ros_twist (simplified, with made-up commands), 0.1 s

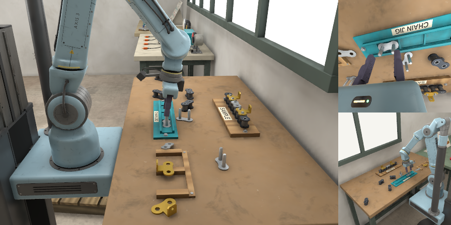R 347 56 64, -14 0 -99, 0 100 0, 46. Camera 316 -816 422, 4 92 -40, 100 -5 0

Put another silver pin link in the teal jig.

twist: {linear: {x: 0.080, y: -0.131, z: 0.102}, angular: {x: -0.01, y: -0.09, z: 0.04}}
gripper: {position: 0.046}
